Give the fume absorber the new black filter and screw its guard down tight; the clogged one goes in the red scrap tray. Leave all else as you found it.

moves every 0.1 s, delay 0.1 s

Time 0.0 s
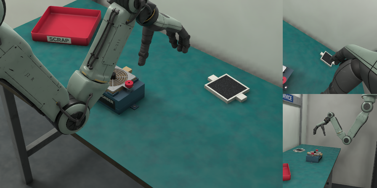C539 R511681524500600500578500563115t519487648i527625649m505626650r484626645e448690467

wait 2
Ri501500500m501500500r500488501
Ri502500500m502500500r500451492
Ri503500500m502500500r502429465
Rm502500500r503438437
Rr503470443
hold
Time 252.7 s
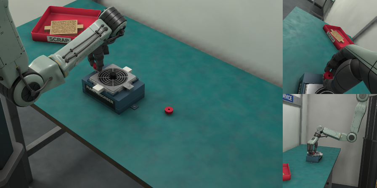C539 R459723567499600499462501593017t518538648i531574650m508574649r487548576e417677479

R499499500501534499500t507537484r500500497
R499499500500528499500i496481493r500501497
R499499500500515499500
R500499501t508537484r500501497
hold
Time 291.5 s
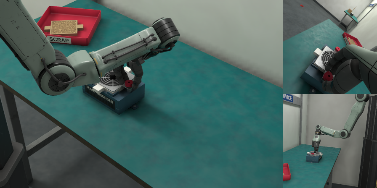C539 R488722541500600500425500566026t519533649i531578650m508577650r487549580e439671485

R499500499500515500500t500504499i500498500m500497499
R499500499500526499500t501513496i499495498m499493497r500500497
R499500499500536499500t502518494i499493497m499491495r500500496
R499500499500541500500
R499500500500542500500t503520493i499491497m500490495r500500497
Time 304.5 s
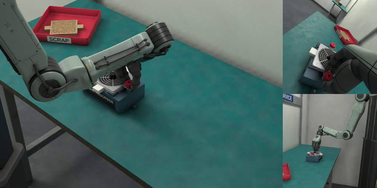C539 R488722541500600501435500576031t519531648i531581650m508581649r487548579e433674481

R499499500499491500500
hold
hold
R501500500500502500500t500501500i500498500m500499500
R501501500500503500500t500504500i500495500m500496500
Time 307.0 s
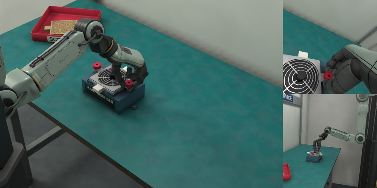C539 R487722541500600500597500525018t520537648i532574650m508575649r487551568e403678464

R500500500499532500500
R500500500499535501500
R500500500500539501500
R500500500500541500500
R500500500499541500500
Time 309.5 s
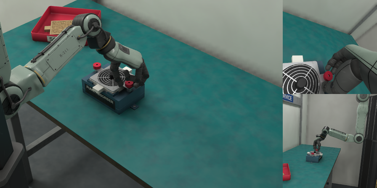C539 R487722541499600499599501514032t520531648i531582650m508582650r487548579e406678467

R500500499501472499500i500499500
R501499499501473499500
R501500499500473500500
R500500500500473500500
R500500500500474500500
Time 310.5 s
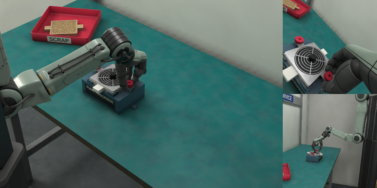C539 R487722541500600500534500594031t520531648i531581650m508582650r487548579e406678468

R501500500500463500500
R501500500500460501500
R501500500499459501500
R501500500499459501500
R501500500499459501500
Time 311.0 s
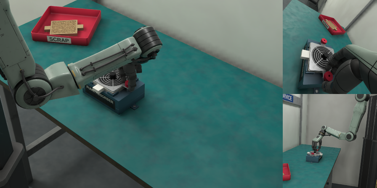C539 R488722541501600500462500593031t520531648i531581650m508582650r487548579e424676477

R500499501499460501500
R500499501499474500500
hold
R499500499499499501500
hold
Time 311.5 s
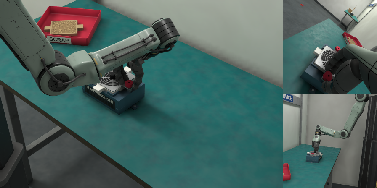C539 R488722541500600500425500566031t520531648i531581650m508582650r487548579e438671485

hold
hold
hold
hold
R500500500
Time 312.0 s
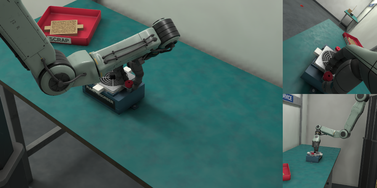C539 R488722541499600500425500566031t520531648i531581650m508582650r487548579e439671485

hold
hold
Rt500502500i500497500m500497500
R500500500500501499500t500505500i500493500m500494500
R500500500500506499500t500509500i500490500m500491500
R499500500500514500500t500510500i500495500m500496500
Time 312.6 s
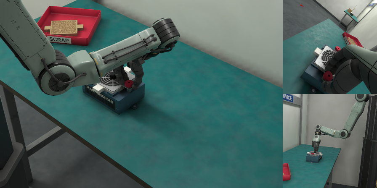C539 R488722541500600500425500566029t520531648i531580650m508580650r487548579e438671485

R499500500500527500500t500503500i500500499m500495500
R499501499500537500500t501511496i498492497m500494497r500500499
R499501499501541500500t504524491i497485495m500488494r500500496
R499500500501542499500t505536485i497479493m499483491
R499500500500541499500t505534486r500500496
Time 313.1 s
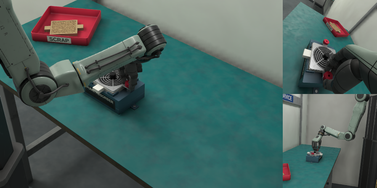C539 R488722541500600500469500595018t519537648i531574650m508575649r487548578e425676477

R499500500500540499500t505535485m499483492r500500497
R499499500501537499500t506535485r500500497
R499499500501534499500i495481493r500501497
R499499501500531499500r500501497
R499499501500529499500
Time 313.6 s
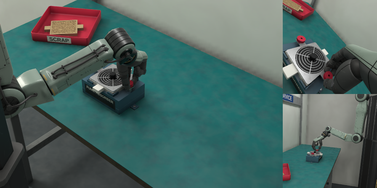C539 R487722541500600500534500594016t518538648i533573650m508574649r487549573e407678468

R500499500500528500500t507535485r500501497
R500500500500527500500
R500500501500527499500
R499499501500527499500r500501498
R499499501500527500500
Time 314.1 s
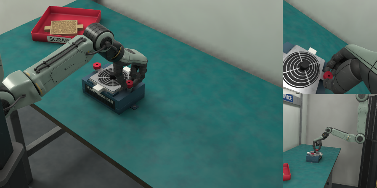C539 R487722541500600500581500559017t519538648i531574650m508574649r487550569e401678464

R500500501500527500500
R500500501499528500500
R500499501499530500500
R500500501499533500500
R500500501500535500500
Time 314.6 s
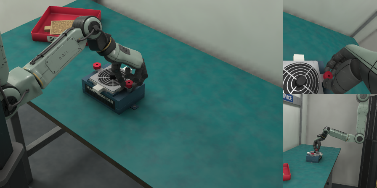C539 R487722541500600500599500515017t520538648i531574650m508574649r487551567e405678466

R500500501500538500500
R500500501499541501500
R501500502499542501500
R501500502499540501500
R501499501499526501500
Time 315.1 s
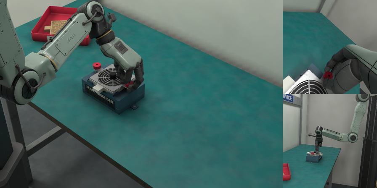C539 R487722541501600501585499447017t520538648i531574650m508574649r487551567e415676483

hold
hold
Rt505528489i497484494m499486494
R500500500500499501500t502511497i499494498m500495498
Rt500499500i500501500m500501500
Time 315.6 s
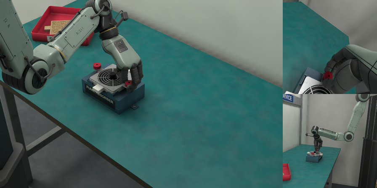C539 R487722541501600500564499423017t519538648i531574650m508574649r487551567e419675489

hold
Rm500501500
R500500501500498500500t500500499i500501500
R500500501500492500500t500498500i500502500m500502500
R500500500500485500500t500494500i499507500m500506500r500499503
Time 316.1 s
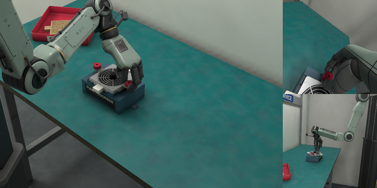C539 R487722541500600500566500424021t519536648i531576650m508576650r487551567e419675489

R500500500500474500500m500508500r500499506
R499500499500464500500t500497501i500504500r500499506
R499500498500460500500m500501500r500499507
R499500498501460500500m500498500r500499506
R500500499501463500500i500499499r500499505
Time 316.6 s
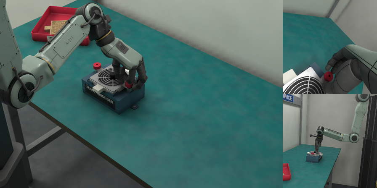C539 R487722541500600499595500468034t519530649i531582650m508584650r487550574e411678476

R500500500501465500500r500499503
R500500500501467499500
R500500499501470499500r500500501
R500500499500472500500
R500500499500473500500
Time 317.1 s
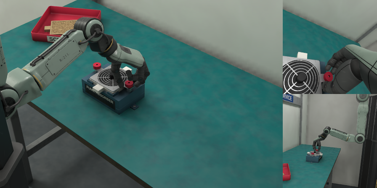C539 R487722541500600500595500532032t519531649i531581649m508582650r487548579e403678464

R500500499501473500500
R500500499501474500500
R500500500500473500500
R500500500500472500500
R501500499500472500500
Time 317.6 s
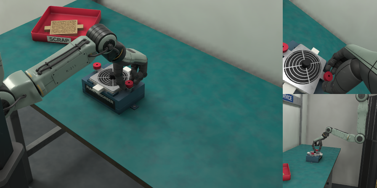C539 R487722541500600500566500575032t519531649i531581649m508582650r487549580e402678465

R501500499500471500500
R501501500500468501500
R501500500500465501500
R501500500499463500500
R501500500499460500500
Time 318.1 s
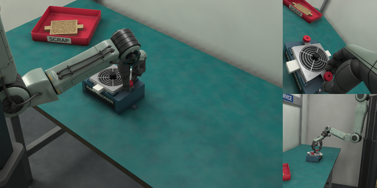C539 R487722541500600500520500598032t519531649i531581649m508582650r487549580e412678471

R501500500499459501500
R501500500499459501500
R501500500499458501500
R500500501499461501500
R500499501499476501500
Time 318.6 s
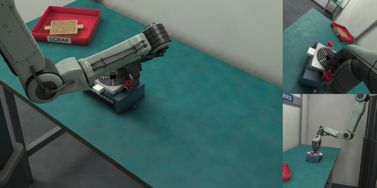C539 R488722541501600500447500585032t519531649i531581649m508582650r487549580e433673481

hold
R499500499
R499500499500500500500
hold
hold
